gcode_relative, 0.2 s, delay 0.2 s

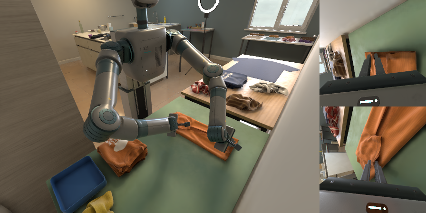R 350 -48 34, -38 63 -68, 36 -58 -73, 15. L 686 58 30, 15 69 -71, 4 -72 -69, 15. Base. Camera 806 -623 699, -59 57 -57, 71 70 -4

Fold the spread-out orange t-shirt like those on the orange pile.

T1 G91 G1 X6.6 Y-11.7 Z9.7 A-0.2 B0.0 C0.0 S14.6
T2 G91 G1 X-2.9 Y-12.0 Z10.1 A-0.2 B0.0 C0.0 S14.5
